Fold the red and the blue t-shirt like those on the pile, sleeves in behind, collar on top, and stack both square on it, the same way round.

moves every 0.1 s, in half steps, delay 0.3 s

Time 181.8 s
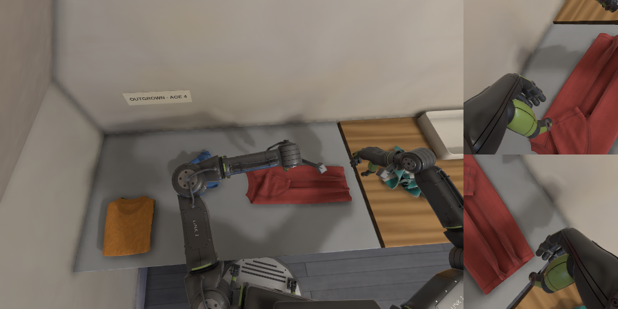C562 R627700341505599490455511589032t515523624i521570625m504570626r488570622l472573610e660661255 L555698345496599490458490410032t515477624i521430626m504430625r487429621l472428609e472652310

hold
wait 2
R498498495500496500500t500498500i500503500m500502500r500503500l500502500 L501498498500502500500t500502500i500497500m500497500r500498500l500497500
R499498493500492500500 L504498500500504500500
R498498488500488500500 L511500500503506499500i500498500r500498500
R499500487502486501500 L513500499503508499500
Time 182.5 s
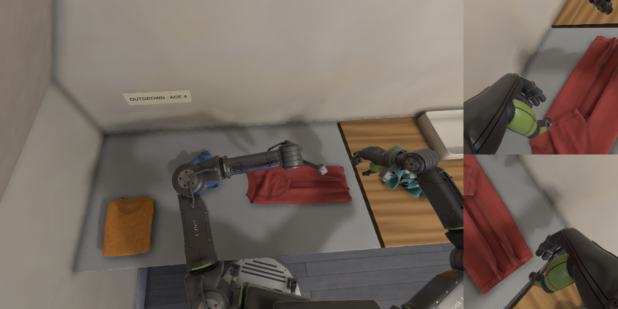C562 R628700342504600492453509588032t515523624i521570625m504570626r488570622l472573610e661661255 L557697345496600492456491411032t515477624i521430626m504430625r487429621l472428609e472652310

R498500484502484501500 L518500499503512499500
R500500480502480501500 L522502498503514499500
R500502478499476502500e504504495 L526504500503516499500
R498506478499472502500e504506495 L530504500503516499500
R498506478501470503500e504508495 L535504499503518499500
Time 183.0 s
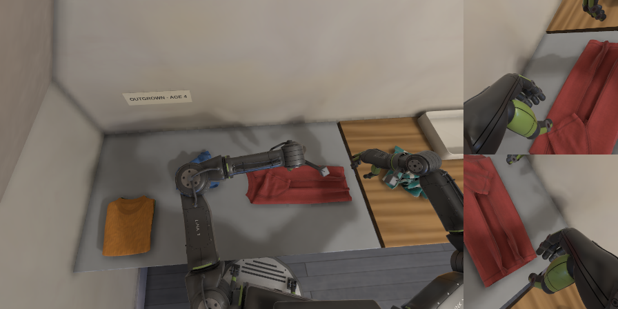C562 R628700338505600494441508581036t515522624i521573625m504572626r488573622l472574610e662663253 L561697345496600494448493415036t515479624i521428626m504427625r487427621l472425609e474652310

R499508476501470503500 L539508501503520499500
R499508476502470501500 L541510500503520497500
R496508479502468501500 L541508500505520498500
R495510481499468502500 L541510500505520498500
R496508483501470503500 L545512501503520497500
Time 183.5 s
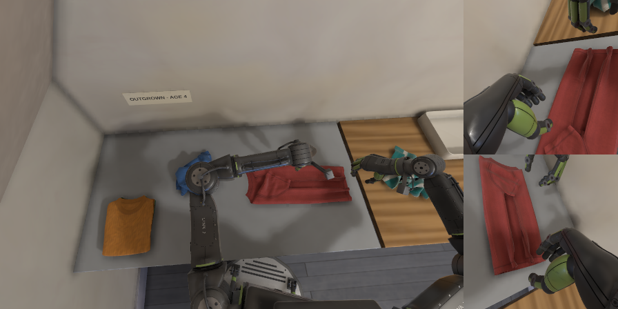C562 R629703333505600496422506562036t515521624i521573625m504572626r488573622l472574610e664665251 L570700345496600497435495425036t515479624i521428626m504427625r487427621l472425609e480655312

R496510483501470503500 L545512501503520499500
R498512484502468501500 L548514500503520499500e545510501
R495512485500468500500 L548512500503520497500
R495512487499470502500 L549512503505518498500
R493512491499476502500 L553514503503516499500
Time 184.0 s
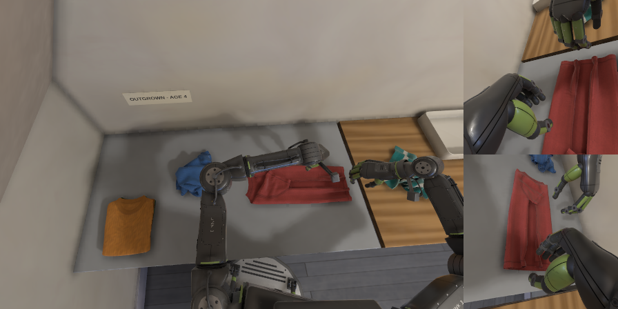C562 R628705329504600498408504540036t515521624i521573625m504572626r488573622l472574610e664668251 L582703346497600500423498437036t515479624i521428626m504427625r487427621l472425609e489659313

R493514491500480500500 L558516502503516499500
R489514489502482501500 L566516502503516499500
R487514490501484503500 L570518503503514499500
R486518492499486502500e496504509 L570522503501514498500
R486520492500486500500e497504507 L568526504501514498500
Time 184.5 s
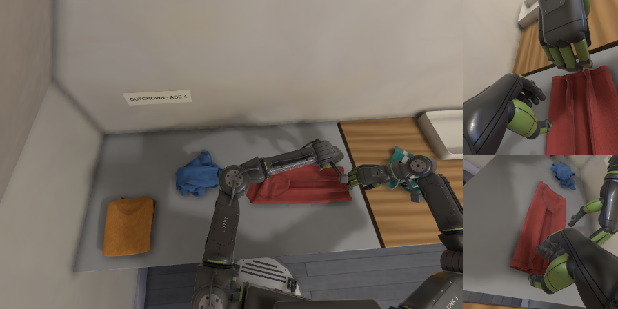C562 R627710326503600500401503514036t515521624i521573625m504572626r488573622l472574610e662671254 L598708347498600504412500452036t515479624i521428626m504427625r487427621l472425609e503663312

R485522494500486500500e494508508 L557526504503512499500
R487524495500488500500e494512510 L543530501503510499500
R491522496500492500500 L528528501503508499500
R491522496500494500500 L515532500
R492522499 L506532500
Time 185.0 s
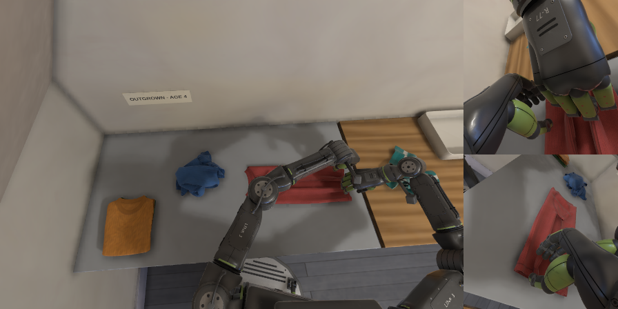C562 R624716324502600500400502500036t515521624i521573625m504572626r488573622l472574610e661673255 L616715349499600505407500464036t515479624i521428626m504427625r487427621l472425609e525669306

R494520500 L504530500
R496518498 L503524499
R499512497 L502518496
R499504497 L497510497
R498500499
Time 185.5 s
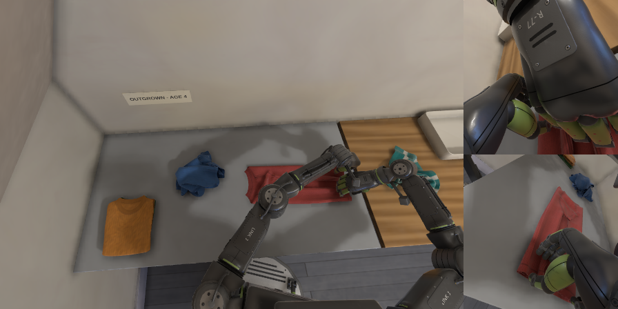C562 R622723324502600500400502497036t515521624i521573625m504572626r488573622l472574610e661676257 L621724349499600505406501466036t515479624i521428626m504427625r487427621l472425609e533674301

hold
L496496498
hold
hold
hold
R496500498 L497500497
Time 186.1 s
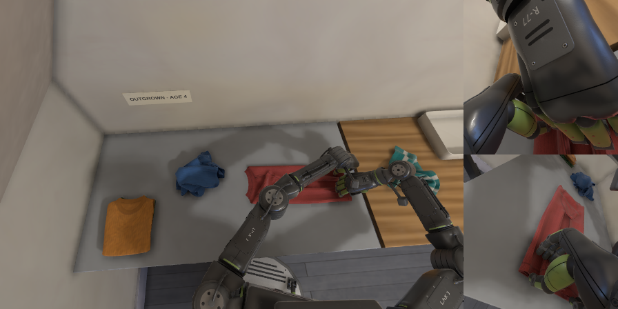C562 R623724324502600500400502497036t515521624i521573625m504572626r488573622l472574610e661677256 L621726349499600506406501466036t515479624i521428626m504427625r487427621l472425609e533676300

R496502498 L496502498
R499502497 L496504498
R499502497 L497504497
R498504499 L497504497
R498504499 L496504498
R498502499 L496502498
R498502499 L496502498
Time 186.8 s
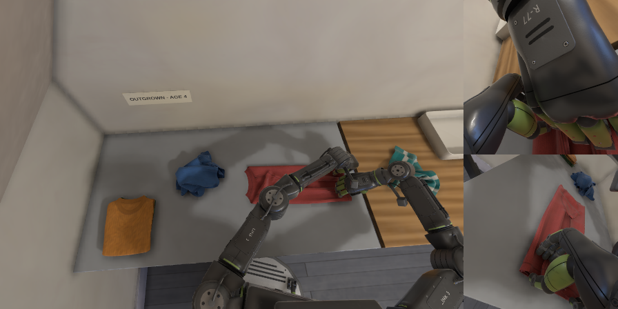C562 R623725324502600500400502497036t515521624i521573625m504572626r488573622l472574610e661677256 L621727349499600506406501466036t515479624i521428626m504427625r487427621l472425609e534677300

R498504499 L496502498
L496504498
R497500497 L497504497
R497500497 L497504497
R498502499i500499500
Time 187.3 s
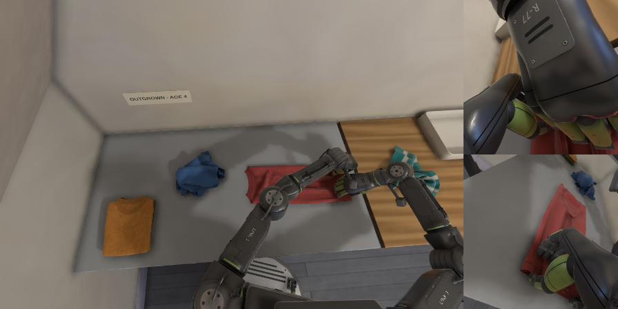C562 R623727324502600500400502497036t515521624i521573625m504572625r488573622l472574610e660678256 L621728349499600506406501466036t515479624i521428626m504428625r487427621l472425609e534678300

Rm501501500 L496502498
Ri500499501
hold
Rm500501500 Lt501501500
hold
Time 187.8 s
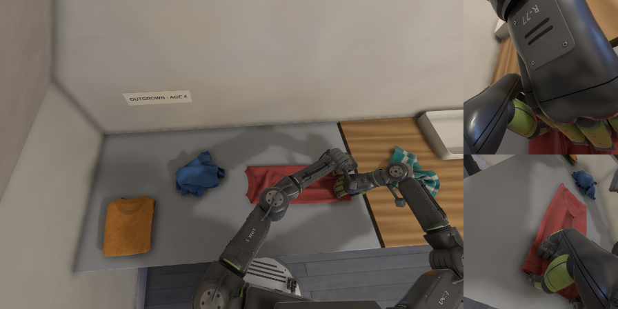C562 R622727324502600500400502497036t515521624i521573625m504572625r488573622l472574610e660678256 L621729349499600506406501466036t515479624i521428626m504428625r487427621l472425609e534678300

R499500497499500502500
R499502497500500506500 L498504499496500505500m500499501
R501502498500500511500i500500499 L499504497495500507500
R501502498499500508500m499502500 L498504495
hold
hold
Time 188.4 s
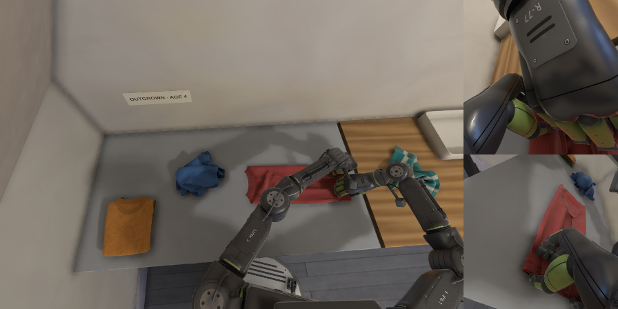C562 R622727324500600500400500497036t515521624i521572626m505572625r488573622l472574610e661679256 L621729350498600505406499466036t516479624i521428626m504428625r487427621l472425609e537678298

R498498499500500500500i501500500
Rm500501501
hold
hold
hold
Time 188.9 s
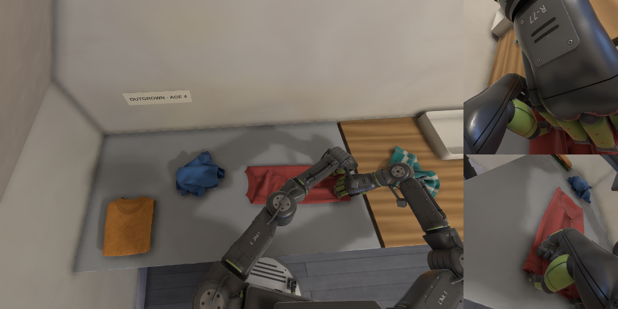C562 R622728324496600500400496497036t515521624i521572625m504573625r488573622l472574610e660680256 L621729349496600504406498466036t515479624i521428626m504428625r487427621l472425609e539677296

R498500499i500501500 Li500500499m500498501
hold
R498502499m500500501 Lt500500501
R498504499i499500501
Li500500501m499497501
Lt500501500
R498504499m500501500
Lm500498501
hold
R498504499i501500500
Lt500501500
Lm501498501
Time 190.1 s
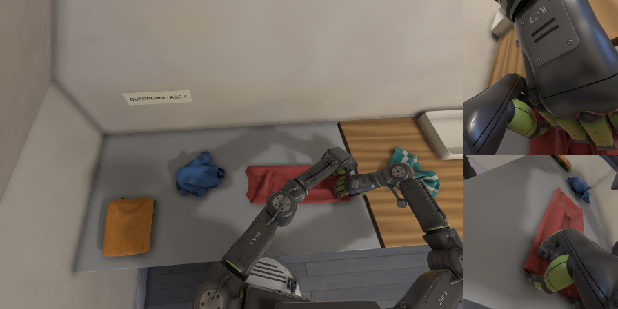C562 R622728324495600500400495497036t515521624i520572626m504572625r488573622l472574610e660680256 L621729349496600504406498466036t515478625i521428626m503427625r487427621l472425609e539677296

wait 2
Ri500501499 Lt500502500
Rt499500500 Li500500499
hold
Rt500505500i500497500m500496501r500494500l500496500 Lt500496500i500505500m500504500r500505500l500505500
R496504498 L493504495t500495500i500503500m500505500
R494504498t500505500m500496500r500494500l500496500 L492504494i500503500m500505500l500505500
R492506499t500504500i500497501m500495500r500494500l500495500 L491504496t500495500i500504500m500505500r500505500l500505500
R494506500t500504500i500497501m500495500r500494500l500495500 L491504496t500495500m500505500r500505500l500505500
R494504498t500504500i500496500r500494500l500495500 L491504496i500504500l500505500
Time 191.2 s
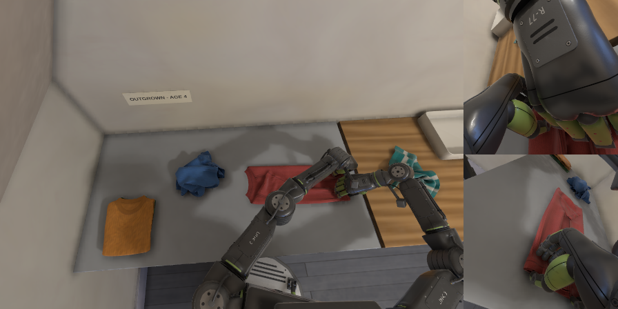C562 R622728324495600500400495497030t515525624i521570625m504569625r488568622l472571610e660680256 L620729349496600504406498466030t514476624i521431625m504431625r487431621l472429609e538677297

R493504497t500504500i500495500m500496500r500494499l500494500 L490504498t501495500i500504500m500504500r500505500l500505500
R492506499t500504500i500495500m500496500r500494499l500494500 L490506498t501495500i500504500m500504500r500505500l500505500
R492504499t500504500i500496500m500496500r500494500l500494500 L491506496i500504500m500504500r500505500l500505500
R494504498t500505500i500495500m500497501r500495500l500494500 L491504496t500495500i500505500m500504500r500505500l501505500
R494506498t500505500i500496500m500497501r500495500l500494500 L491506496t500496500i500505500m500504500r500505500l501505500
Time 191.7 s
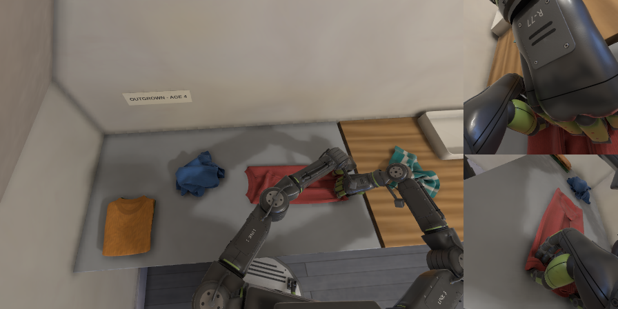C562 R620728324495600500400495497018t515530624i521564625m504563625r488560622l472563610e660681256 L619729349496600504406498466019t515470624i521436625m504438625r487438621l472436609e534678300

R492506499t500506500i500496500m500496501r500494500l501494500 L491506496t500496500i500505500m500504500r500505500l500505500
Rt500507499i500495500m500496500r500494500l501494499 L490504498500500500500t501495500i500506500m500504500r500505500l500505500
R496506498t500508499i500495500m500496500r500494499l501494499 Li500506499m500504500r500505500l500505500
Rt500503499i500495500m500495500 L494506500t501495500i500507499m500505500r500505500l500505500
R497504497i500493499r500497499 Lt501494500i500508499m500505500r500505500l500505500
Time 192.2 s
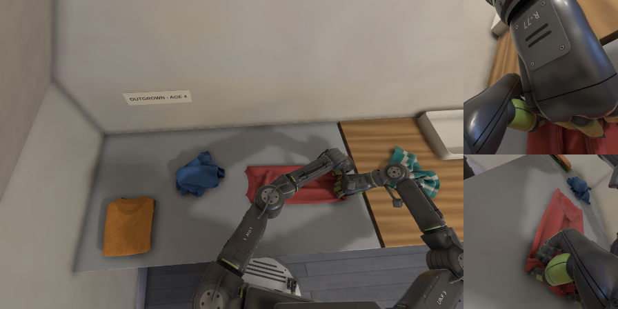C562 R619728324495600500400495497009t515534625i521558625m504557625r487552622l472554610e660681257 L617729348496600504406498466007t514464624i521442626m504443625r487446622l472444609e531678302

Ri500498499m500495500 Lt501498499m500506499r500504500
Rm500495500 Lt501496499i499504499m500502499
R501506498m500494500 L496506498t502481494i498511496m500506497
Rt501514496i500493498m500498498 Lt504468488i498517493m501508496
Rt503526490i499487495m500496496 Lt506461481i498522490m501511494
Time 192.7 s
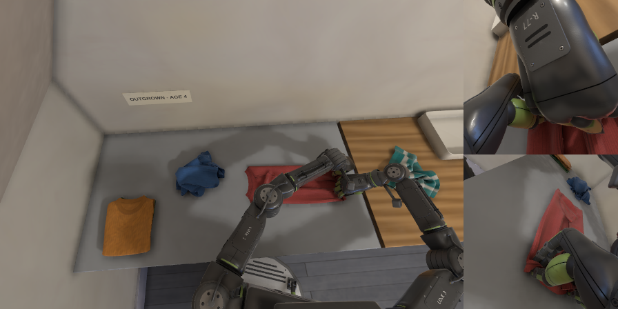C562 R618728324495600500400495497006t515532625i521554626m504552626r487548622l473549609e660681257 L617729348496600504406498466004t514465626i522446627m504447626r487452622l472451609e530678303

Rt504537483i498481492m501493494
Rt505537482i498481491m501491495 Lt505462481i496521490
hold
Rt504535483i495483492 L496506500i498522490
Ri497482492
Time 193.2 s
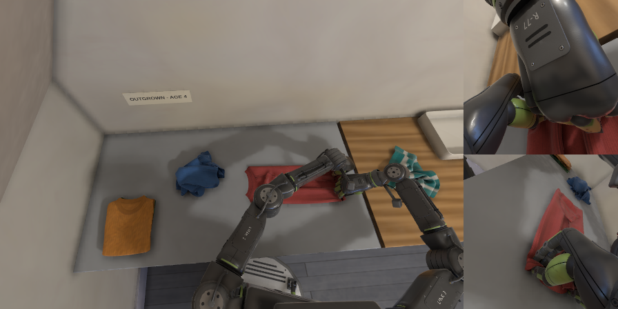C562 R618728324495600500400495497002t515536625i522553625m504553625r487547621l473549609e660681257 L617729348496600504406498466001t514462625i521446627m504446626r487452622l472451609e530678303

R496504498 L496504500
R494498498499500497500 L492498499500502500500
R488488497 L487488499501502498500
R481476499500500496500m500489495 L481476499500504496500
R475464498500500494500t505534483i499481491 L477462499500504496500
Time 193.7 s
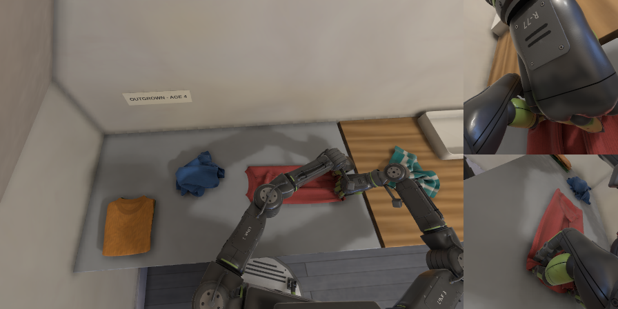C562 R618728324495600500400495497002t515537624i522552626m505553625r487548622l473549609e660681257 L617729348496600504406498466001t514462625i522446627m504445626r487452622l472451609e530678303

R468454498501500492500i499480491 L470452498500506496500
R465450496501500492500 L465448496500508494500
R460448496499500491500 L460448496501508492500
R455448499499502491500 L458448498501508492500
R452450500501502492500e483466519 L455448499499510493500
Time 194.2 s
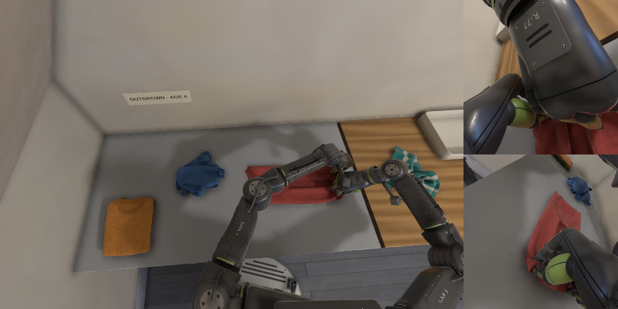C562 R613720324501600500400501497000t514539624i520553626m503554626r487547621l473549609e659677258 L612721348499600504404501471001t514461625i522446627m504445626r487452622l472451609e521676307

R451452497501502492500 L453450498497510492500
R451452497499502491500 L452452500499510491500
R449454498499502491500 L449454498499510491500
R446456499501500492500 L446456499499512491500
R446460499501500492500 L446458499499510491500
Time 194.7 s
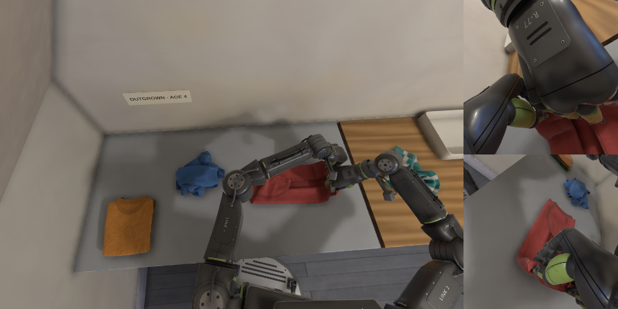C562 R601707323509600500400509498000t514538624i520553626m503553626r487547621l473549609e656669263 L601708348507600503403508478001t514461625i522445627m504445626r487453622l472451609e506673312

R444462498499502491500 L446462499499510491500
R444462498499502491500 L444464498499508491500
R444466498501502492500e461466525 L444468498499508491500e446494499
R446470499501502492500 L448470500501508492500e451496499
R453476498501502492500 L454474500501506492500e460502498
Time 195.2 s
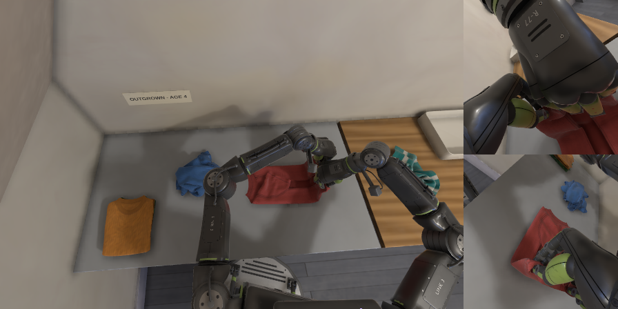C562 R587696324517599499401517499000t514538624i520553626m503553626r487547621l473549609e648662270 L587697348516599502402516488001t514461625i522445627m504445627r487453622l472451609e492673314

R461480499500500494500m501489495 L461480499500506494500e467506497
R472486499500500496500 L470486498500504496500e475504498
R481490499 L481490499
R490494498501500498500 L493494497
Rt505534483 L498496499500502500500
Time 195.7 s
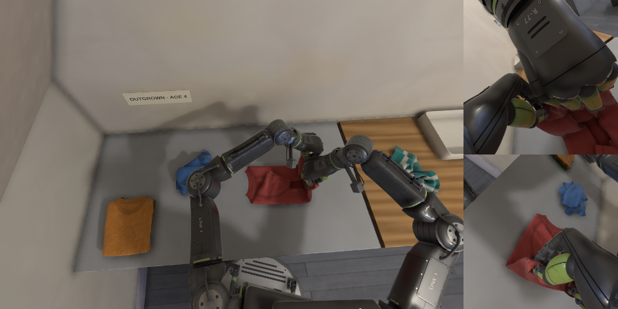C562 R575689324524597500403524500000t514538624i520553626m503553626r487547621l473549609e638654275 L575691348523597502403523494001t514461625i522445627m504444627r487453622l472451609e479673314

hold
hold
hold
hold
L502498496
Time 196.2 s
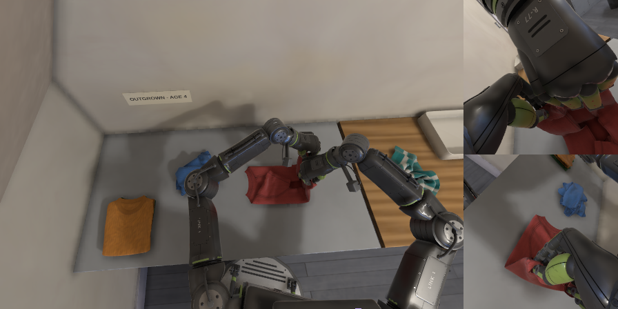C562 R573689324525597500403525500000t514538624i520553626m503553626r487547621l473549609e636653277 L573690348524597501403524494001t515461625i522445627m504444627r487453622l472451609e477673314

R502500496
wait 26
R490498498501502498500 L493498497501500498500
R479500498 L482500497502500496500
R468502498500500496500 L468502498500500494500
R462506497499500493500 L460504498500502494500
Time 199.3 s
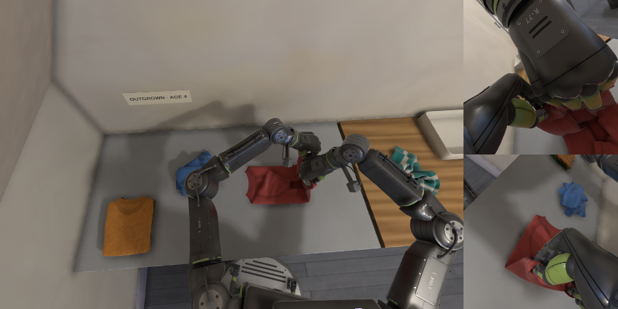C562 R574689324525597500403525500000t514538624i520553626m503553626r487547621l473549609e636653276 L574690348524597501403524494001t515461625i522445627m504445627r487453622l472451609e477673314

R453510498499500491500 L451510499501502492500
R447514497502500490500 L446514499502502490500
R444518498502500490500 L446518499500502489500
R445520497502500490500e447492519 L447520497500504489500
R449524498500500489500e446494516 L449526498500504489500
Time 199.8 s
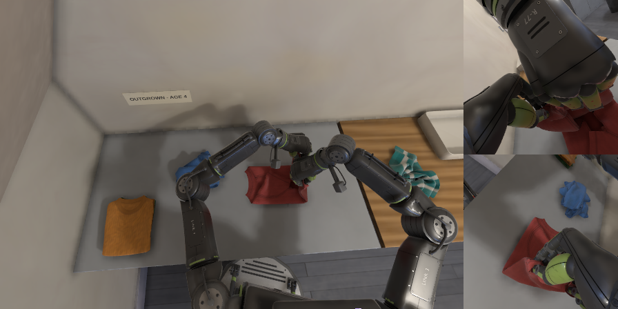C562 R565691324529596499404529501000t514538624i520553626m503553626r487547621l473549609e629652280 L565692348529596502404529495001t515461625i522445627m504444627r487453622l472451609e468677312

R453528498500500489500e448500515 L452528500500502489500
R455534499500500489500 L455534499500502489500
R456538497501500492500 L458540498500502489500
R458544496502500490500 L460544498500502489500e464530472
R462546497502500490500 L461544499500502489500
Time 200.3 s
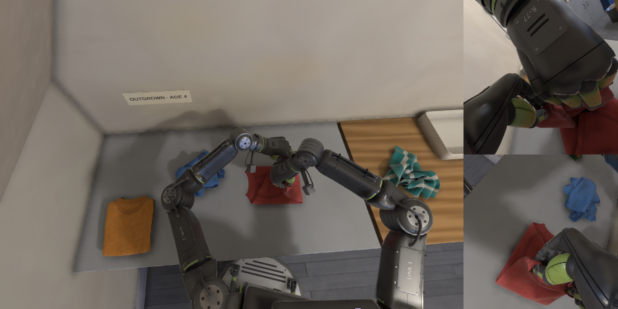C562 R551697324539592499408539501000t514538624i520553626m503553626r487547621l473549609e615651285 L551698348539592501408539498001t515461625i522445627m504444627r487453622l472451609e455686306

R464544498500500489500 L463544500500500489500
R468542498499500491500 L466544499501500492500
R473540497501500492500e462534508 L473540497500500494500
R479534498502500494500 L481534499500500494500
R486524498502500496500 L487526499500500494500
